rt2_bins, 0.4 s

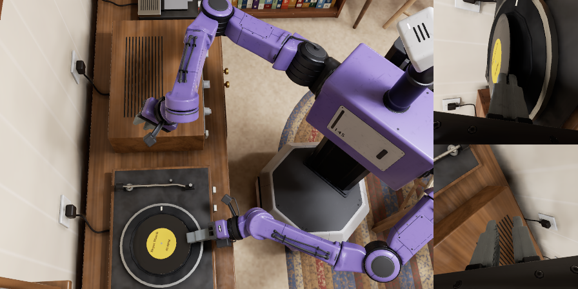R 494 -494 306, 26 -51 -82, 36 -74 57, 22. L 612 -201 110, 71 -58 -39, -30 25 -92, 2. Camera 751 -50 1416, -29 -21 -93, -67 74 4

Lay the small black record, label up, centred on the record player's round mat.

0 128 128 128 128 128 128 195 128 129 125 134 135 128 255
